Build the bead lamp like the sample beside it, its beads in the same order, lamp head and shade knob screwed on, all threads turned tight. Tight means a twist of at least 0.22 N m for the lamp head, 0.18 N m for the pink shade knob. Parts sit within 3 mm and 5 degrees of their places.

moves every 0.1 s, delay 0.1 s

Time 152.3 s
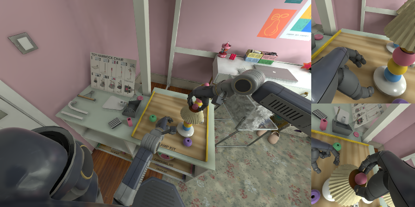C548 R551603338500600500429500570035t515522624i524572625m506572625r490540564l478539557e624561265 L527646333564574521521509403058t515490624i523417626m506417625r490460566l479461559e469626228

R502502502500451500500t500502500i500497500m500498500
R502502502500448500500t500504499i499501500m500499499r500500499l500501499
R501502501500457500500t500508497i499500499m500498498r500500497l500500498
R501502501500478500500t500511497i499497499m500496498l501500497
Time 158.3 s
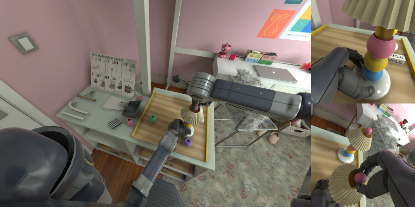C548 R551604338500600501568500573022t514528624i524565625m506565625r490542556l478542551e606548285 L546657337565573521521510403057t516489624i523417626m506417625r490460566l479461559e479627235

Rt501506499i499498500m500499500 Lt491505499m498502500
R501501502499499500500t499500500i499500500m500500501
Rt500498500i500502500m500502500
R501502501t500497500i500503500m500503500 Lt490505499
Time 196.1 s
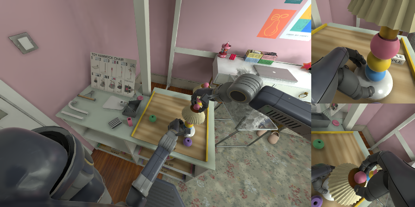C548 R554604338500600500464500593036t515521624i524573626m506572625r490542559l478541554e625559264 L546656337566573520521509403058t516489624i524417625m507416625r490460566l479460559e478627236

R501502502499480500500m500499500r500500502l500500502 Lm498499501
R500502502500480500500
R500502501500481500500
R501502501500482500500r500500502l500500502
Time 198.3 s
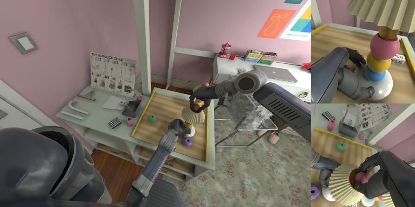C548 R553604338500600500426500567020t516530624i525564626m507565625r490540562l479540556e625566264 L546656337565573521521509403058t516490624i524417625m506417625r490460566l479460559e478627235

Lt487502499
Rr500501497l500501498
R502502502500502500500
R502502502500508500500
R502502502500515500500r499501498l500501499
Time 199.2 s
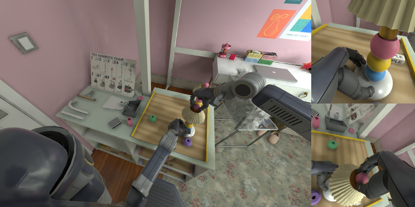C548 R553604338500600500445500584019t511530624i524562626m507565625r490542556l478541552e626561263 L546656337566573521521509403058t516489624i524417625m506416625r490460566l479460559e478627235

hold
Rt510526490m498485494
R504502503500502500500
R504502503500508500500t511527490
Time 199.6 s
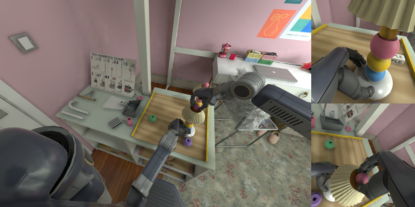C548 R553604338500600500449500586019t511530624i524562625m506565625r490543555l478542551e626560263 L546656337566573521521509403058t516489624i524417625m506416625r490460566l479460559e479627235

R504501503500513499500
R504501503500510499500
R504502503500504500500
Rt512527490
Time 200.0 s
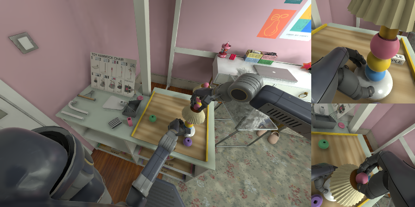C548 R553604338500600500460500592019t511530624i525562625m505565625r490543555l478542551e625558264 L546656337566573521521509403058t516489624i524417625m506416625r490460566l479460559e478627236

hold
R504501503500502500500 Lt488503499m498500500
R504502502499507500500
R504502502499512500500e495485508
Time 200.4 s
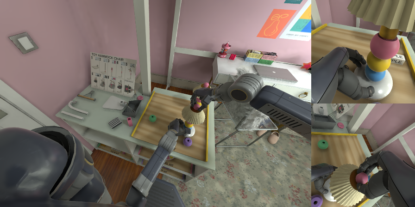C548 R552604338500600500462500592019t512530624i525562625m505565625r490543555l478542551e625558264 L546656337566573521521509403058t516489624i524417625m506416625r490460566l479460559e478627236

R504501503500510499500t513527490i496485495e496485507
Re497493506 Lm498500501
hold
hold
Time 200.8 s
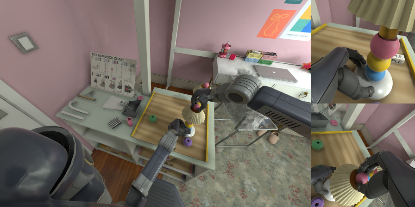C548 R553605338500600500471500596019t512530624i525562626m505565625r490543555l478542551e625557265 L546657337566573520520509402057t516489624i524417625m506416625r490460566l479460559e478628236

R503502501500500500500
hold
hold
Lm498500500
R502502502500500500500
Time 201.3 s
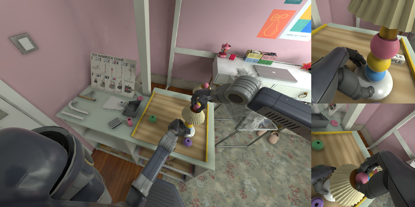C548 R553605338500600500470500595019t513530624i524563626m505565625r490543555l478542551e625557264 L546657337566573521520509403058t516490624i524417625m506416625r490460566l479460559e478627235

Rt512527489i497484493
hold
hold
Rt511526490i496484494m501487494 Lt488503500
R503502502499502500500t506512497i498492498m500494498
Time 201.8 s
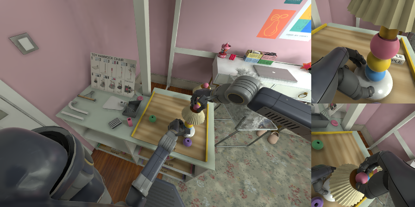C548 R552605338500600501470499595019t514530624i525563625m505564625r490543555l478542551e625557264 L546657337566573520520509402058t516489624i524417625m506416625r490460566l479460559e478627236

R504502502499503500500t500499500i500500501m499500500
R503502502499503500500t500498500i500501500m499501500
R503502502499503500500t500497500i500503500m500503500
Rt500497500i499504499m500504500 Lt488504498m499501500
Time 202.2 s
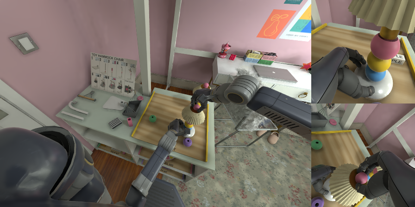C548 R553605338500600500473500596023t514527624i526565626m504566625r490543555l478542551e625557265 L546657337566573520520509402057t516489625i524417625m506416625r490460566l479460559e478627236

R503502502500502500500t501492500i500509499m500508500r500498502l500499502
R502502502500504500500t501492500i499510499m501507500r500499504l500499503
R501502501500505500500i499507500r500498507l501498506
Rl501499503 Lt488504499m499501501
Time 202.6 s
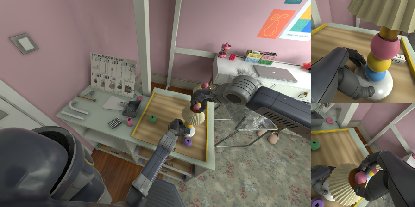C548 R553605338500600500478500598039t515520624i525574625m505574625r490542558l478541553e624556265 L546657337566573520521509403058t516490624i524417625m506416625r490460566l479460559e478627236

R502502502i499500500m501501500r500499503
Rr500500502l500500502
Rr500500502
L503502502500500500500
Rr500500502l500500502
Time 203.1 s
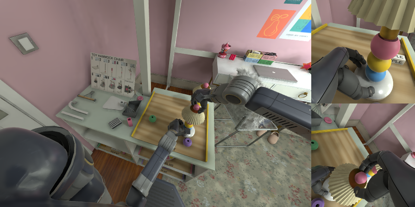C548 R553605338500600500479500598042t515518624i524575625m506575625r490541563l478540557e624556266 L546657337566573521521509403058t516490624i524417625m506417625r490460566l479460559e478627235

hold
Lt493502499m501499500
Rr500499501l501499501 Lt494501499
L502501501500500500500t495501499
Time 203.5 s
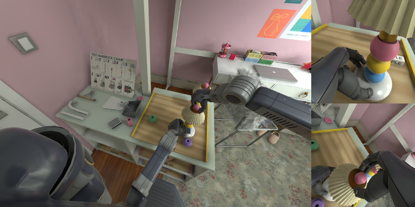C548 R553605338500600500479500598042t515518624i524575625m506575625r490541565l478540559e624556265 L546656337566572521521508403059t512492624i524417625m505417626r490460566l479460559e478627235

hold
Lt499500500
Lt506498501
R502500501 L502503502t507501501i500497500m500497499
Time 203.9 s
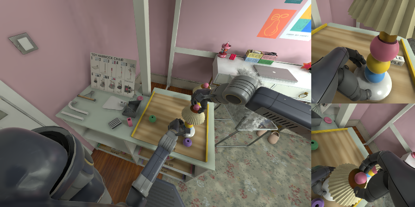C548 R553605337500600500479500598042t515518624i524575625m506575625r490540566l479539560e624556265 L546656336566572521521508403060t508492624i524417625m506416626r490460566l479460559e478627235

R502491501 L501509501500501502500
R502480501t500495500i500505500m500505500 L500513500500501504500t503501500
R501469501t500487500i500513500m500513500 L499502500m500499500
R502464501t500486500i500513500m500514500e494475505 L497488500t496501500
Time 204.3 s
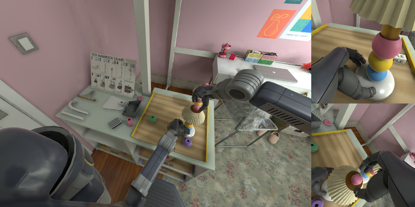C548 R553598338500600500479500598046t515516624i524577625m506577625r490540566l479539560e624554265 L545657336565574520520509402062t519491624i524414625m506414625r490460566l479460559e478627235

R502470501t500490500e494475504 L484478499500499500500
R501479501m500504500 L470477495t499504500i500497500m500497500
R500489500 L462479490t500503500
L460481486
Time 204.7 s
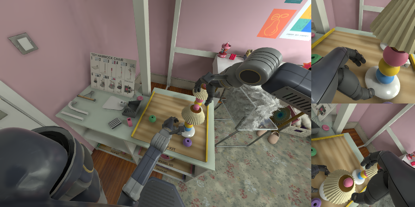C548 R553585337500600500479500598070t515504624i524589625m506589625r490540566l479539560e623547265 L534648334564574521521509403067t515494624i524413625m506412625r490460566l479460559e472628233

L469486485e480489472
L480492486
R503502502 L491497492
hold
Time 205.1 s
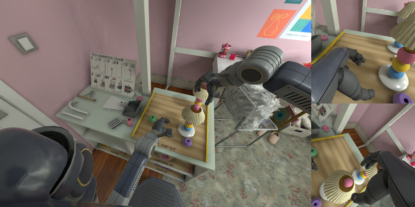C548 R553585337500600500479500598070t515504624i524589625m506590625r490540566l479539560e623546265 L521642328564574521521509403069t515495624i524411625m506411625r490460566l479460559e465624223

hold
hold
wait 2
R501502500 L503501500
L504501500
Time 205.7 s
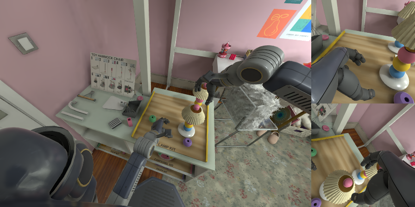C548 R553585337500600500479500598070t515504624i524589625m506590625r490540566l479539560e623546265 L521642327564574520521509403069t515495624i524411625m506411625r490460566l479460559e465624222

hold
L503501501
hold
hold
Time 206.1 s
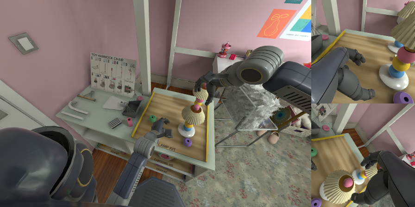C548 R553585337500600500479500598070t515504624i524589625m506590625r490540566l479539560e623546265 L521642327564574520521509403069t515495624i524411625m506411625r490460566l479460559e465623222

hold
hold
R502501501
hold
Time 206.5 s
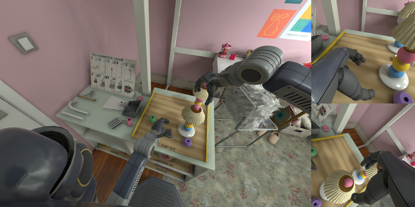C548 R553585337500600500479500598070t515504624i524589625m506590625r490540566l479539560e623546265 L521642327564574520521509403069t515495624i524411625m506411625r490460566l479460559e465623222

hold
hold
hold
hold
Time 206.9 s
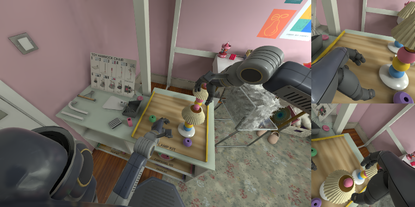C548 R553585337500600500479500598070t515504624i524589625m506590625r490540566l479539560e623546265 L521642327564574520521509403069t515495624i524411625m506411625r490460566l479460559e465623222

done
